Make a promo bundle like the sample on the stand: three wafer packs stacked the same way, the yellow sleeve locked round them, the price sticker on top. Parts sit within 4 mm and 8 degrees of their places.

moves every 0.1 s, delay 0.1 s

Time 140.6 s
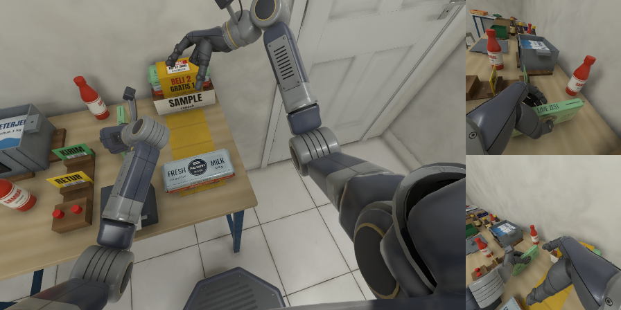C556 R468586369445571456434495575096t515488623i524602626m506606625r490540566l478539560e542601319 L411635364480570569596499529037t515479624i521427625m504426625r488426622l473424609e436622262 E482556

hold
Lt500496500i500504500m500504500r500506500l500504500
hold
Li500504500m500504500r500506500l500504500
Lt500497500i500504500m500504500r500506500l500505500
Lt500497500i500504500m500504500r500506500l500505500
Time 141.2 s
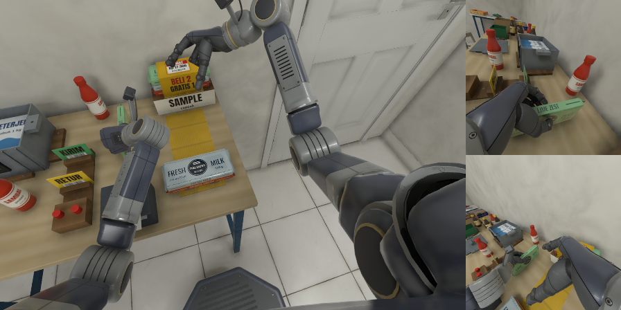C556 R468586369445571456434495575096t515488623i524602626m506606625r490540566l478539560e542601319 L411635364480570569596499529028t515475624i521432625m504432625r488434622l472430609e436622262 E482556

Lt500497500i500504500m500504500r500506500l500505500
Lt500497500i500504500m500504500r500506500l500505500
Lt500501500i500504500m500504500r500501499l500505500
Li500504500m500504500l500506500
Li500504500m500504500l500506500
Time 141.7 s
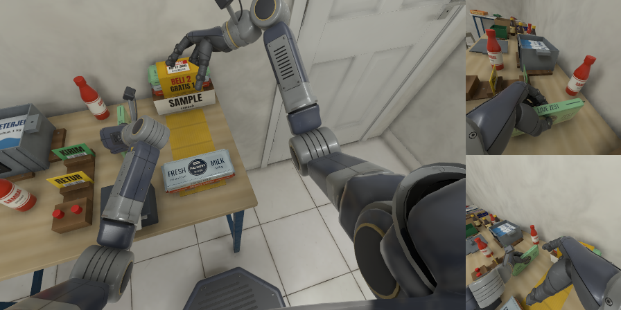C556 R468586369445571456434495575096t515488623i524602626m506606625r490540566l478539560e543601319 L411635364480570569596499529021t515474624i521438625m504438625r487438622l472438609e436622262 E482556

Li500499500m500502500l500506500
Lt500494500i500501500m500499500l501501500
Lt501489498i499503499m500500499
Lt501487497i499505498m500502499
L500498499l500502499
L501488499501500499500t501488497i500507498m500504499r500501500l500503499
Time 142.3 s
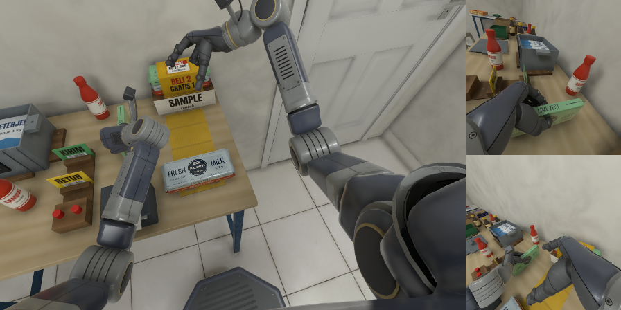C556 R468586369445571456434495575096t515488623i524602626m506606625r490540566l478539560e542601319 L411635364480570569596499529019t515472624i521439625m504438625r488438621l472440610e435622262 E482556

R501497498502499500500 L504479497501502497500
R503492496507498500500 L515476493502507491500t500489497
R505487494512497500500 L525479489503513485500
R505486492514496500500 L531481488504516481500e498506489
R505486493514496500500 L533483489503518479500e497504491
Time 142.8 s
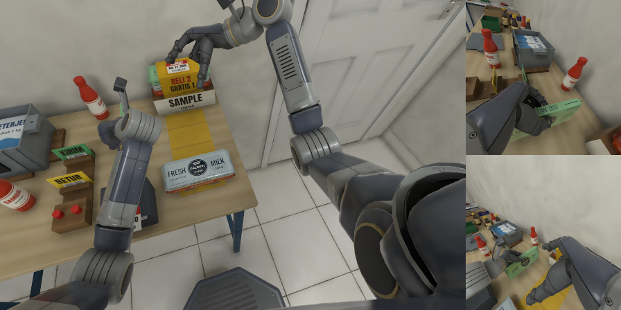C556 R469584368446575462432488572096t515488623i524602626m506606625r490540566l478539560e543601319 L418627361496570572597486519018t515472624i521439625m504439625r488439621l472442609e436623260 E482556

R505487494514496500500 L533482491503518478500e498502496
R504489494514496500500 L532481494502518478500
R504491494513496500500 L531479497501519478500
R504491494512496500500 L530476499501519478500
R504493494511496500500 L529474502501519478500
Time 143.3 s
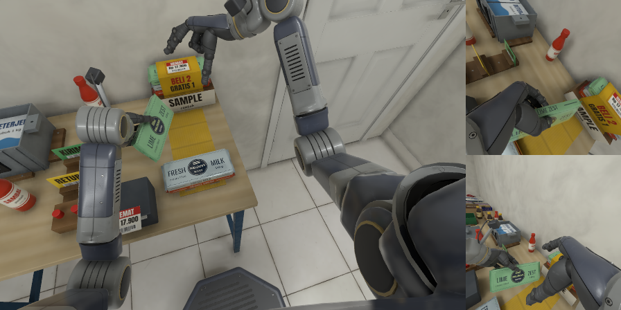C556 R472578366449583479427471561096t515488623i524602626m506606625r490540566l478539560e545601319 L438616358547557567584448486018t515472624i521439625m504439625r488439621l472442609e435623259 E482556

R503496495511497500500 L529472505500519478500
R502498495510497500500 L527470508499519479500
R502499495508497500500 L526468511499519479500
R502502496506497500500 L523467514498518481500
R501503497505498500500 L519468514498516483500
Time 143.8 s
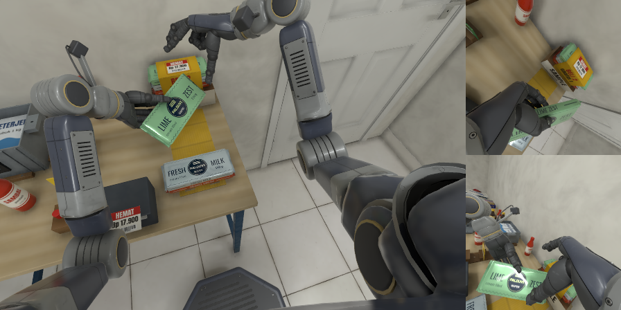C556 R473576364450586492423460550096t515488623i524602626m506606625r490540566l478539560e547603317 L454600361585531543548421462018t515472624i521439625m504439625r488439621l472442609e433616270 E482556

R500503497503499500500 L513474511498512487500
R500502498502499500500 L509482508499508492500
R500501498 L504490504500504496500
hold
hold
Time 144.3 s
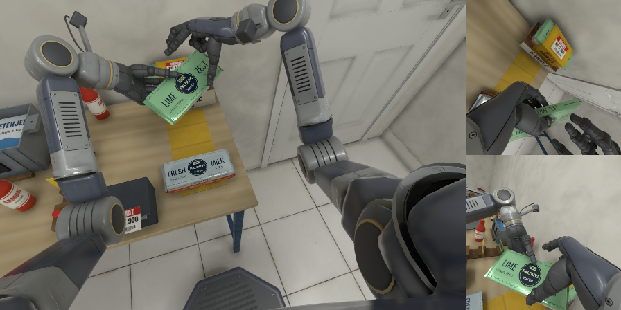C556 R473577364450586495422457546096t515488623i524602626m506606625r490540566l478539560e547604316 L461588366596513524522412458018t515472624i521439625m504439625r488439621l472442609e432606281 E482556

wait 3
L500500498
hold
L499500499
hold
L500499499
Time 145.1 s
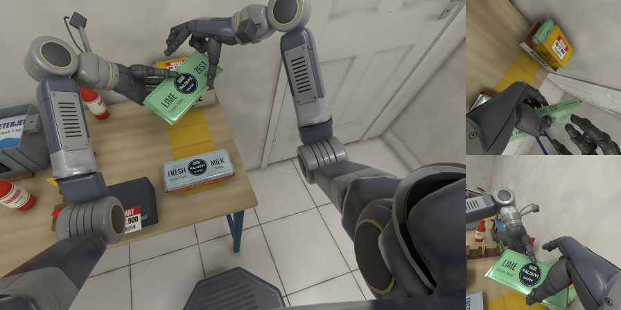C556 R473577364450586495422457546096t515488623i524602626m506606625r490540566l478539560e547604316 L461588366596513525523412458018t515472624i521439625m504439625r488439621l472442609e432606281 E482556

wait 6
Li500508498m501504499l499500500
hold
hold
hold
hold
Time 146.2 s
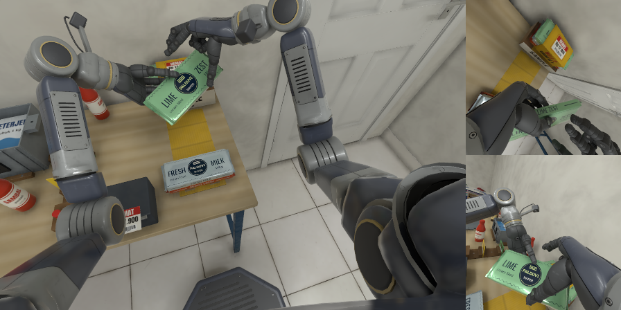C556 R473577364450586495422457546096t515488623i524602626m506606625r490540566l478539560e547604316 L461588366596513525523412458018t515472624i522439626m505439625r488439621l471441609e432606281 E482556

Lm500504498l501501500
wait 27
Lt501489498i499508497
hold
hold
hold
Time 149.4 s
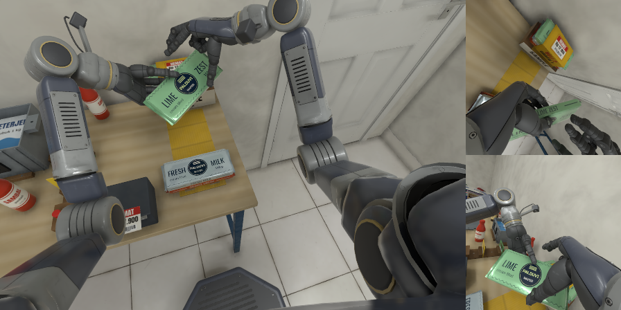C556 R473577364450586495422457546096t515488623i524602626m506606625r490540566l478539560e547604316 L461588366596513525523412458018t515473625i521440625m504440625r488439621l472442609e432606281 E482556

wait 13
Lt502488497
hold
hold
hold
hold
hold
hold
hold
R498506498499500501500
R495514497498499501500
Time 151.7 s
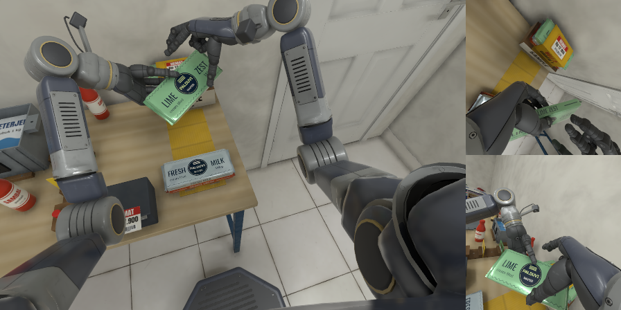C556 R473578364449586495422457546096t515488623i524602626m506606625r490540566l478539560e547605315 L461588366596513525523412458018t515473625i521440625m504440625r488439621l472442609e432606281 E482556

R493519496498499502500e501510491
R492521496497499502500
R494518497497499502500
R495514497
R497507498499500501500
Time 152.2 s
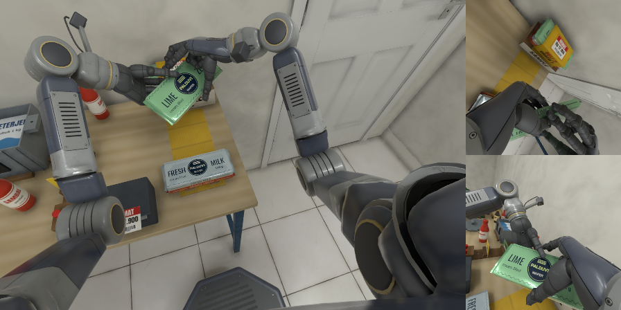C556 R470588362447584490423457546096t515488623i524602626m506606625r490540566l478539560e547610311 L461588366596513525523412458018t515473625i521440625m504440625r488439621l472442609e432606281 E482556

hold
Ri500505498
Ri500504499
hold
Rt500509501i500497500m500496500
Rt500510502i500494501m500495500
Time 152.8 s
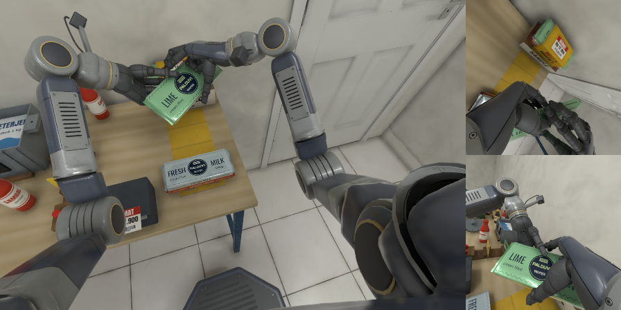C556 R469589362446584489423457547096t515488623i524605625m506606625r490540566l478539560e547611310 L461588366596513525523412458018t515473625i521440625m504440625r488439621l472442609e432606281 E482556

Rt500508501i500494500m500495500
Ri500495500m500495500
Rt499500500i500495500m500495500
Rt500499500i500495500m500495500
Ri500498500m500495500
Rt500501500i500501500m500495500
Ri500501500m500495500
